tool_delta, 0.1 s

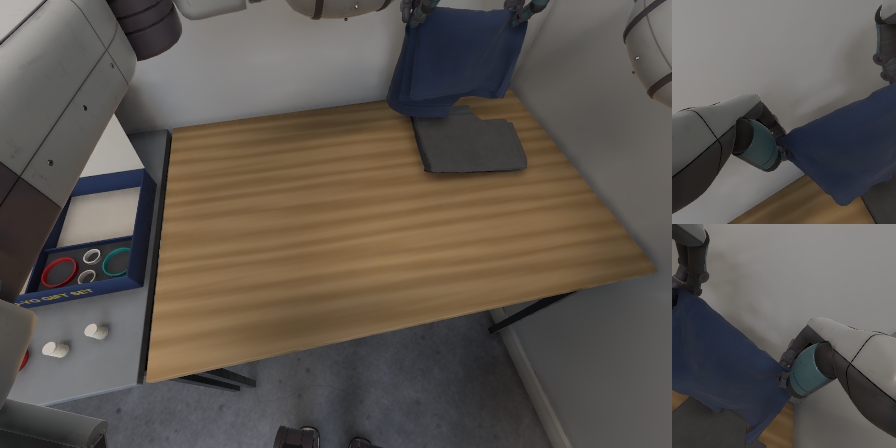R 395 330 739, -5 96 27, -18 -28 94, 2, tips 23 50 151, 29 73 154, 7 72 153. L 169 324 719, -4 96 29, 10 29 -95, 0, tips 22 -54 151, 28 -74 154, 6 -69 153. Base. Head 10 58. Camera 646, 0 85 52, 100 0 0

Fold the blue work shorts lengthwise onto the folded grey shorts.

R474521509497499502498t502527488i500477490m500490495 L522475509504501501500t504473487i501524490m500508496 E500500
